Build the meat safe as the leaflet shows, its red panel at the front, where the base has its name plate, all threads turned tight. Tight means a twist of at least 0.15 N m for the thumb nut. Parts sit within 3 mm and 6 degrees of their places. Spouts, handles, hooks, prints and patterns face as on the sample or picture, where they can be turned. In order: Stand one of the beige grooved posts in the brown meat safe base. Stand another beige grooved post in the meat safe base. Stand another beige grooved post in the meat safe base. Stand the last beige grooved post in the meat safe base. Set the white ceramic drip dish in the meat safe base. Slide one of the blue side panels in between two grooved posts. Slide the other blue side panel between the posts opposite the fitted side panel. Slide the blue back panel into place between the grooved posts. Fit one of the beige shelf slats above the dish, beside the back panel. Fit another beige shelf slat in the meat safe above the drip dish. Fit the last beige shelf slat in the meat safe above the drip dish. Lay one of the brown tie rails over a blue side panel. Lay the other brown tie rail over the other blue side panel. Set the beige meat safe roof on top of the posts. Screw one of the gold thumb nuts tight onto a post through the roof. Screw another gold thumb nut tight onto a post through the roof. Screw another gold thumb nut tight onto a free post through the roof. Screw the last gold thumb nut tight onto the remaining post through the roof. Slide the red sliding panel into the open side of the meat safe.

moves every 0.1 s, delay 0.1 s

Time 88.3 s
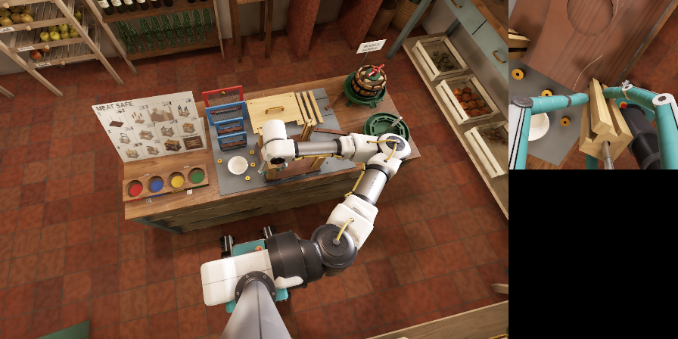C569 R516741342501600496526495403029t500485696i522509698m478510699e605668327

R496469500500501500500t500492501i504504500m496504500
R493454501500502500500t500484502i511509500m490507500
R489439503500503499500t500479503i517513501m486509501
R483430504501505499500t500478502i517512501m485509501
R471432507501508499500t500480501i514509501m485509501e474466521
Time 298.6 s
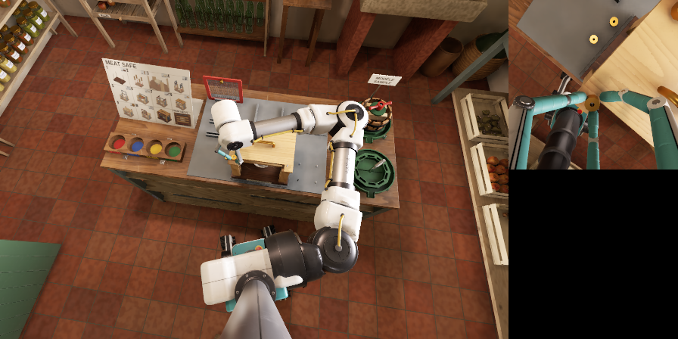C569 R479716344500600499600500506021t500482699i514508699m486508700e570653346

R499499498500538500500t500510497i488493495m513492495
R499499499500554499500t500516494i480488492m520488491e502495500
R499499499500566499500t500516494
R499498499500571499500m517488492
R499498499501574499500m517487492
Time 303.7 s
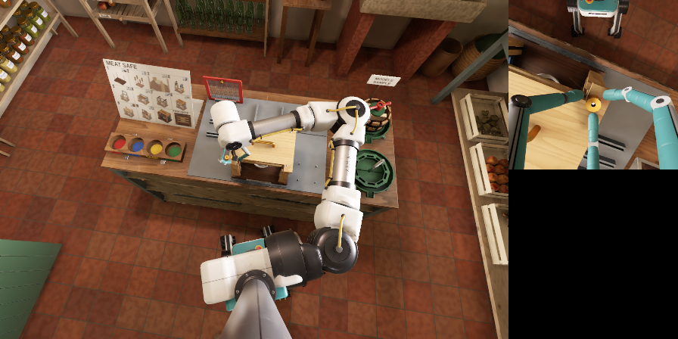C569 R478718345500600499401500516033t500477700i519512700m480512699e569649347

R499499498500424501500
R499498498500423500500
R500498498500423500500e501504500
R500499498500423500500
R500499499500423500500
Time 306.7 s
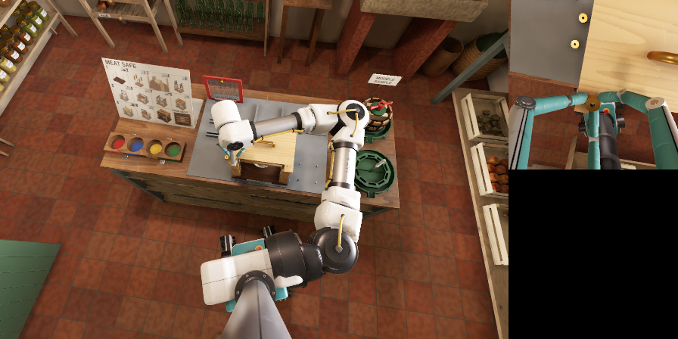C569 R479716344500600500585500448016t500485699i513507699m489508698e570651346

R499499498500574499500
R499498498500575499500e503493499
R499498498500575499500
R499499499501575500500
R499499499501575500500t500512496i486493494m512492495
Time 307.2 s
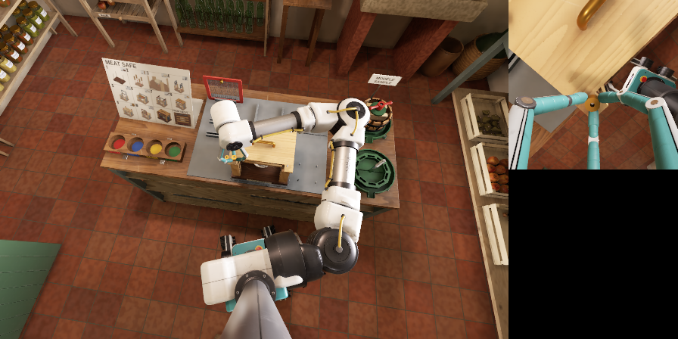C569 R479717344500600499501499400016t500485699i512507698m488507698e570650346

R499499499500575500500t500510497i488494496m510493497
R499498499500575500500m510492496e501495500
R499498499500575499500
R499499499500574499500
R499499499500574499500
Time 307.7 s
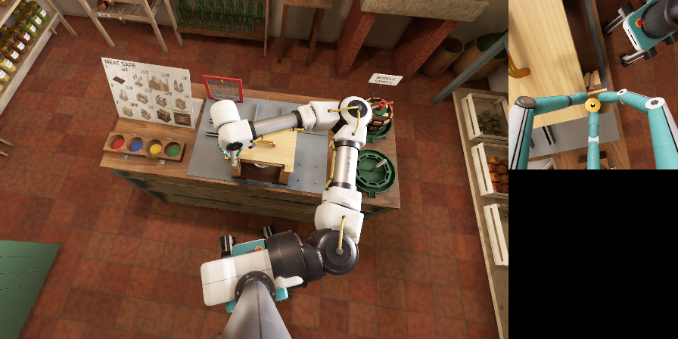C569 R479715343500600500416500446016t500485699i512507699m488508698e570646346

R499499499500575500500
R499499499500575500500e503494498
R499499499500575500500
R499499499500575500500
R500499499500575499500
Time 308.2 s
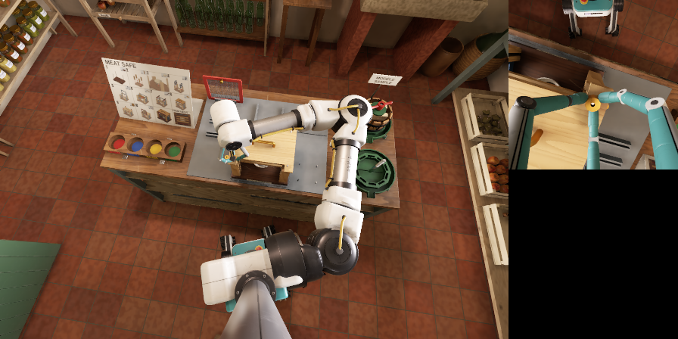C569 R478716344500600499406500534016t500485699i513507699m488507698e570646346

R500499499500575499500e504493499
R500499499500575499500
R500499499500574500500
R500499499501574500500
R500499499501575500500
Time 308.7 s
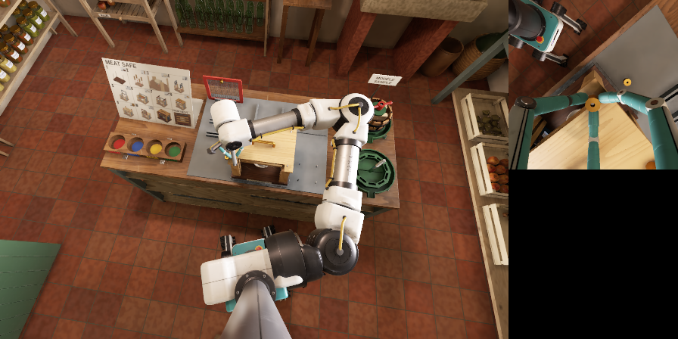C569 R479717344500600499489501599016t500485699i513507699m488508698e570644346

R500499498500575499500e502494499
R500499498500575500500
R500499498500571500500
R500499498500552500500t500509497i487493495m509492496
R500499499500530500500
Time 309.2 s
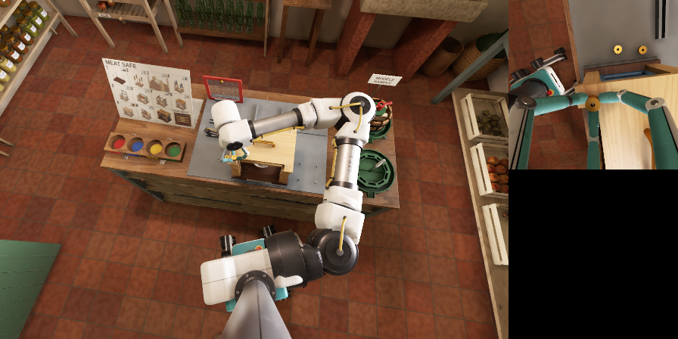C569 R479717344500600499571501570016t500485699i513507699m488507698e570642346

hold
hold
hold
hold
R499499498500498499500t500507498i490495496m507494497
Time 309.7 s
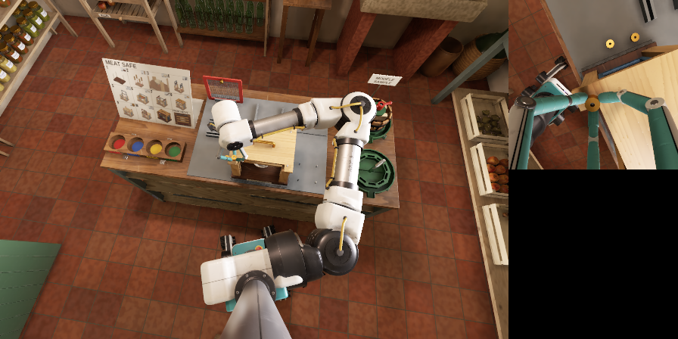C569 R479717344500600499587501549016t500485699i512507699m488507698e571642346

R499499498500493500500t500502499i497498499m502498499
R499499499500473500500t500499500i501500500m499500500e501500499
R499499499500451500500t500499500i501501500m499501500
R499499499500434500500t500498500i501501500m499501500
R499498499500426500500t500498500i502501500m498502500
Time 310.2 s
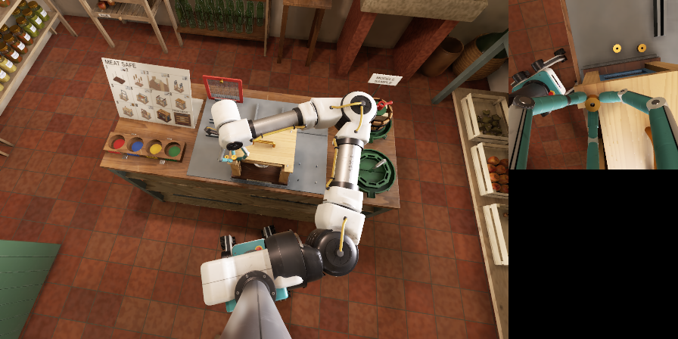C569 R479716344500600499567501574020t500482699i514508699m486508698e570641345

R498499499500422500500t500497500i503502500m497502500e502506501
R498499499500421500500t500497500i504502500m496502500
R498499499500421500500i504502500
R498499498500421500500t500498501m497501501e502506500
R499499498500421500500m498501501
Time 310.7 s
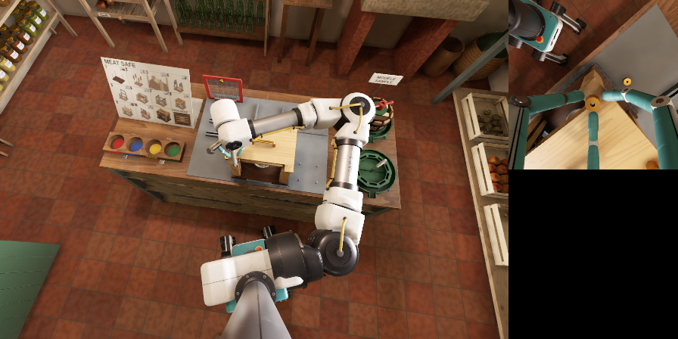C569 R479715344500600499469501595030t500479699i519511699m482510698e570642345

R499499498500421501500
R499500498500421500500
R499499498500421500500
R499499498500421500500e502504500
R499498498500421500500
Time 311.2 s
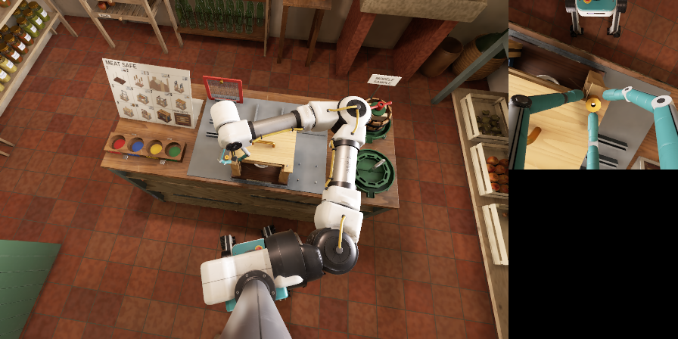C569 R478717344500600500402500518032t500477700i519511699m481511699e570647346

R499499498500421500500
R499499498500421500500
R499499498500421500500
R500499498500421500500e502506500
R500499499500421500500
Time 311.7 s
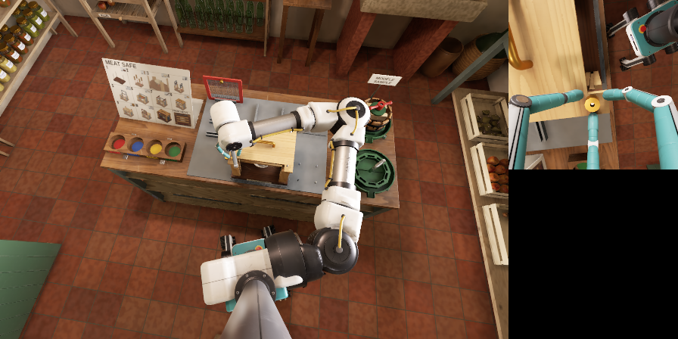C569 R478717344500600500437500422032t500477700i519511699m481511699e569649346

R500499499500421500500e503504500
R500499499500421500500
R500499499500421501500
R500499499500421501500e503505499
R500499499500421500500
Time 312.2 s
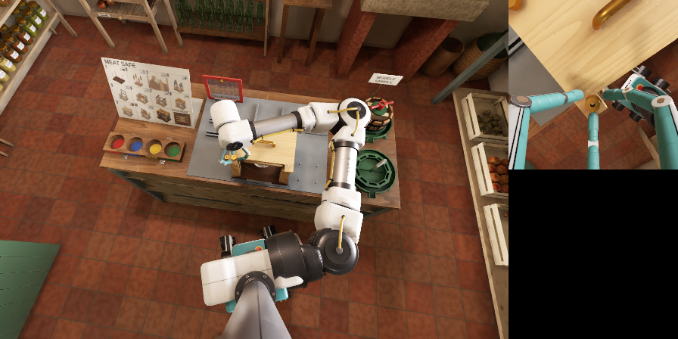C569 R479715343500600500538500408032t500477700i519511699m481511699e570649346

R500499499500421500500
R499499499500425500500e503502499
R499499499500445500500
R499499499500468500500
R499500498500486500500
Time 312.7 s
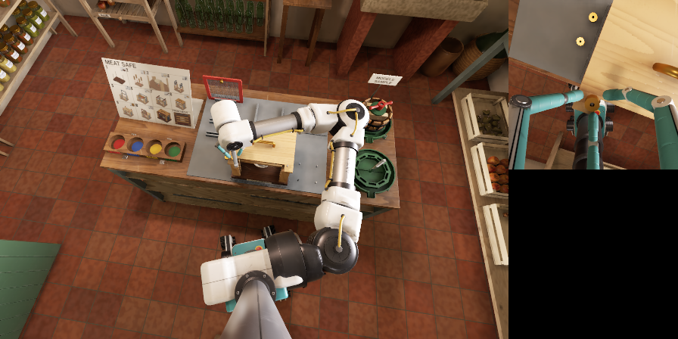C569 R479716344500600500597500477032t500477700i520511699m481511699e570651346

hold
hold
hold
Rt500504499i499499500m502499500
Rt500506499i494496500m504498500
Rt500505500i492496500
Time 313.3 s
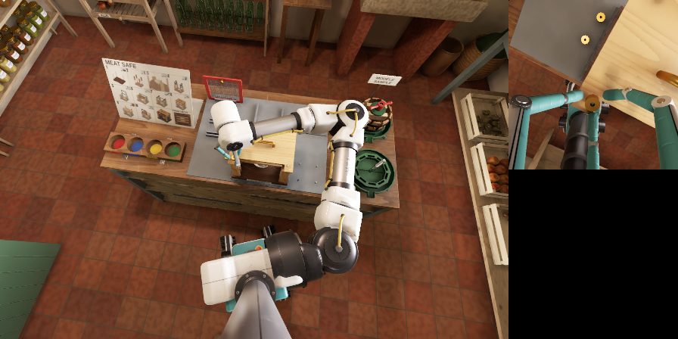C569 R479717344500600499599500485031t500478700i519511699m481511699e570651346

Rt500504500i497498500m504498500
Rt500499500i497499500m504498500
Rt500501500i499500500m501500500
Rt500513496i484491494m514492494
Rt500521492i475486489m523487489
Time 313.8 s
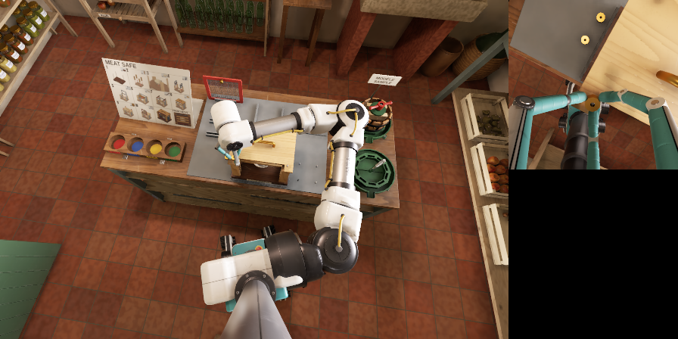C569 R479717344500600499599500484020t500482699i514508699m487508699e570651346

R499499499500501500500t500521492i475485488m523487489
R499498498500507500500t500522491i472484486m526485487
R500497498500517500500t500525490i468482484m530482485
R499497498500536500500t500526489i466482482m532481483
R499497498501554500500t500530487i461480479m535478480
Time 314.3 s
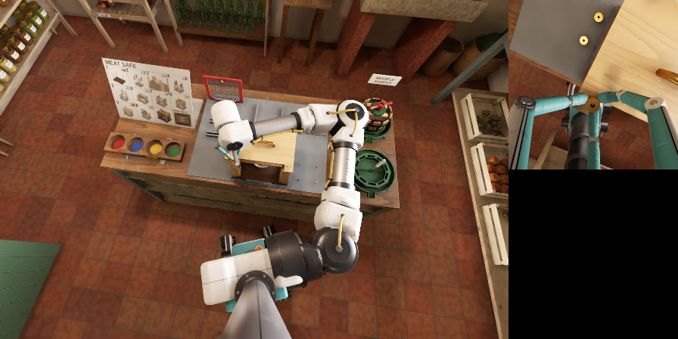C569 R479717344500600499598500478015t500486698i512506698m489508698e570652346

R499497498501567499500t500533485i457479475m538475477
R499497498501573499500t500534484i455478473m540473475e501494500
R499497498500575499500i455479474
R499497498500576500500
R499497498500577500500t500531486i457481476m537474477
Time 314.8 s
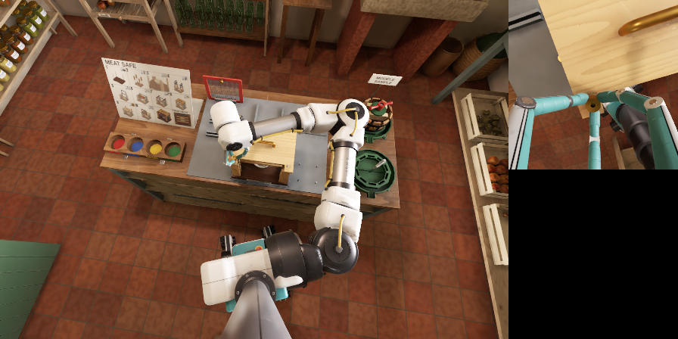C569 R479716344501600500549500413014t500486698i512505698m490508698e570650346

R499497498501577499500t500533485i455480474m539473475e501495500
R498497498501577499500t500526490i463485481m531477482
R498497499500576499500t500523491i466486483m529479484
R498497499500576500500e501494499
R498497499500577500500
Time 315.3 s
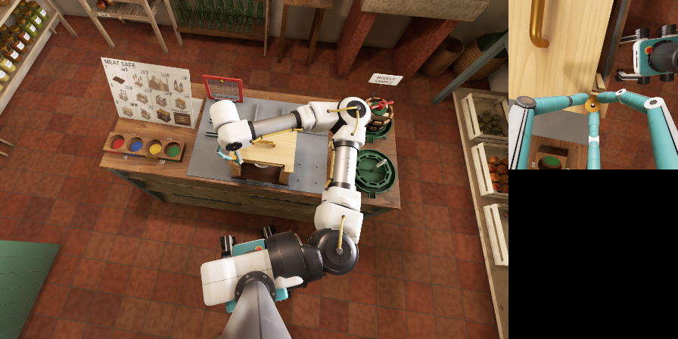C569 R479715343501600499449500414014t500486698i512506698m489508698e569647346

R498497499501577499500
R498497500501575499500e503492499
R499497500500565499500t500524491i465487483
R499497500500555500500t500526490i462485481m532478482
R499497500500546500500t500530488i458483478m536476479
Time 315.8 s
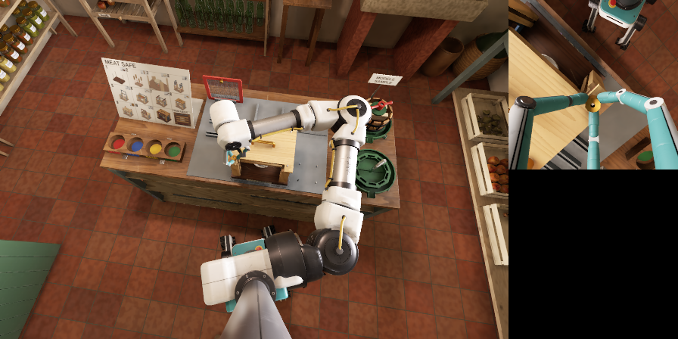C569 R478716344501600499400501497014t500486698i512506698m489507698e569646346

R499497500500542500500t500533485i455481474m540474475
R499497500500540499500t500534484i453480473m541473474
R499497500501540499500t500533485i454481474m540473475
R499497500501540499500
R499497500501539500500e503496499
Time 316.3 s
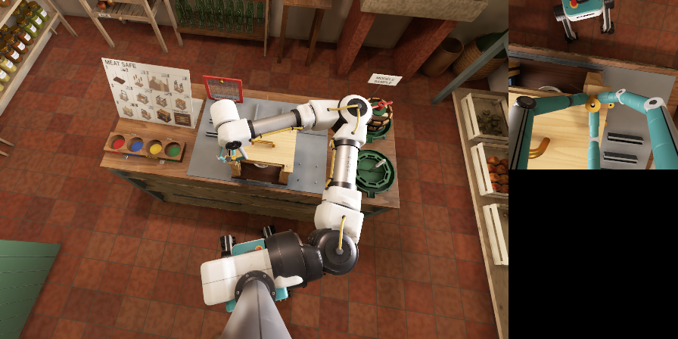C569 R478717344500600498415501553014t500486698i512506698m489508698e569645346

R500497500500539500500
R500497500500539500500i453482473
R500497500500540500500
R500497500500540499500i452484473m539470475
R500497500500540499500
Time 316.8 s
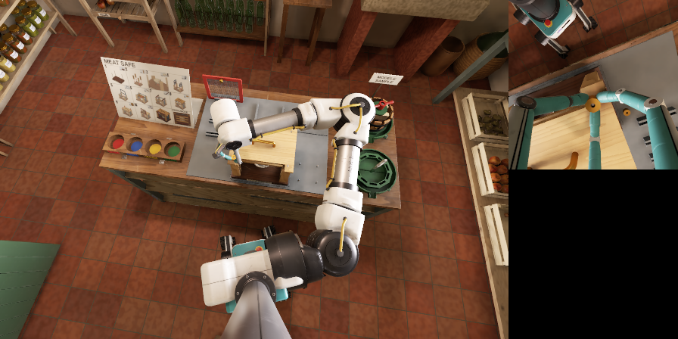C569 R479715343500600499454501589014t500487698i512504698m490509698e570642345

R500497500500540499500i450487473m537468475
R500497500501540500500t500532486m536467475e503494497
R500497500501538500500i449489473m535465474
R500497500501532500500
R499498499500524500500i455481474m531466476
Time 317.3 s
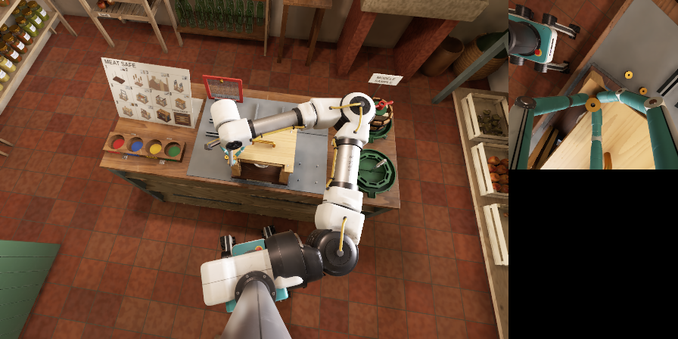C569 R479716344500600499506501600014t500486698i509509698m493510698e570642345

R497497499500518500500t500532486i476471481m531469478
R496497503501515500500t500527489i498482496m529496487
R498498504501514500500t500494504i532513515m490514508
R498497504501515500500
R498498504501516500500i526510510
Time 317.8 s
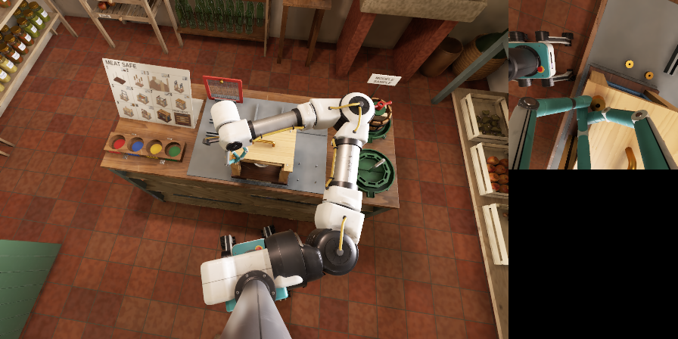C569 R479717344500600499532501595014t500492697i483502689m493487693e570643347

R497498504501512500500i530510511
Ri535511512
Ri540513513m504504500
Ri545515513
Ri549516513m505503500
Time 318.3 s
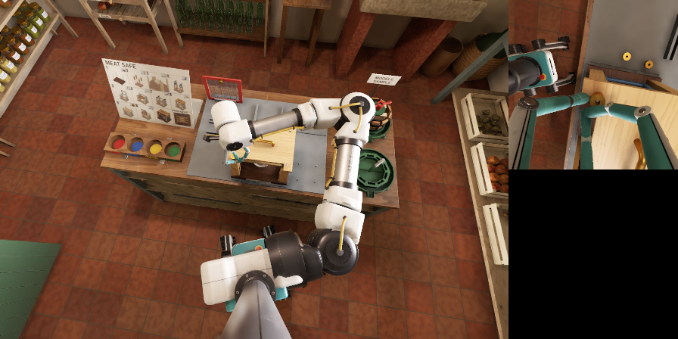C569 R479717344500600499546501589017t500486700i488501691m481499700e569642347

Ri553517513m505503500
R497500500500500500500i557518513m504504500
Ri560519512m504504499
Ri559520511m503504499
Ri557519510
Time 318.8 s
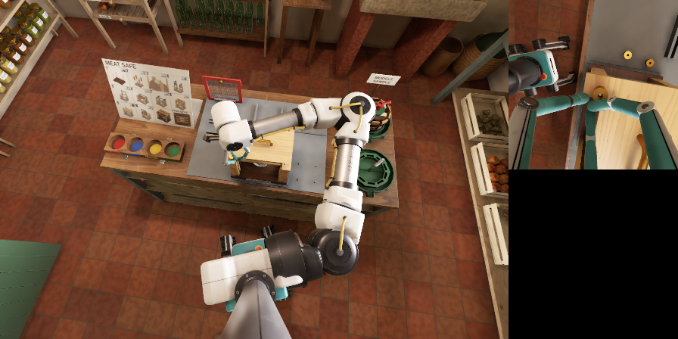C569 R479716343501600499547501588008t500486700i497500694m486504700e568642347

hold
hold
R489503509500497500500t500496500i556522508m497502500
R485504513500492500500t500491500i560525507m492505500
R485504514500473500500
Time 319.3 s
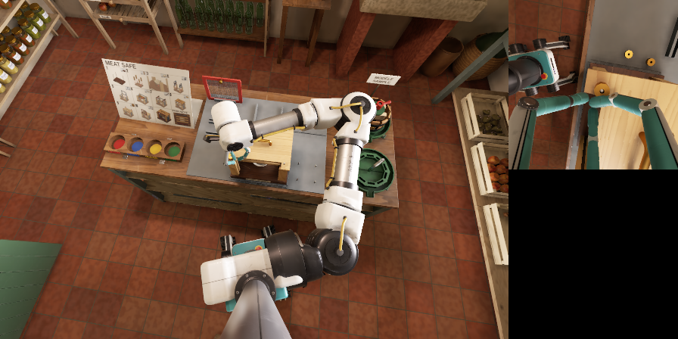C569 R479716343501600499546501589008t500485700i502499695m487507699e568642347

R487504512500452501500i559527508
R491504509500436501500i555528507
R494505507500428501500i550527506m497506502e503507500
R495506505500425501500i546525505m494511504
R495506503499423500500i540524505m489515506
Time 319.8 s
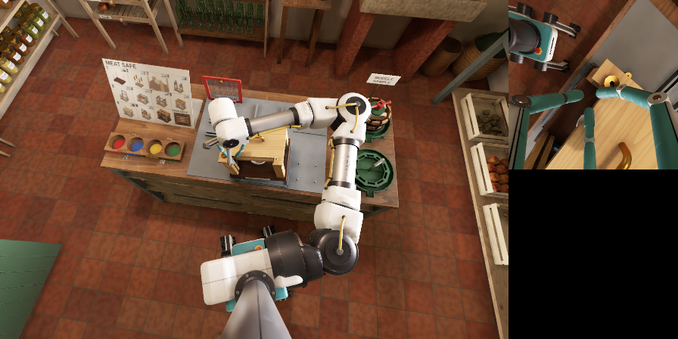C569 R476716346500600499488501599024t500477700i520503697m488500695e566644348

R494506500499423500500i536522503m484518507
R494507497499422500500i536518503m481518508
R494507494499421500500i537515503m480515507e502508500
R493507491499421500500i538513503m480513507
R497504496499421500500t500504498i502502497m499500500
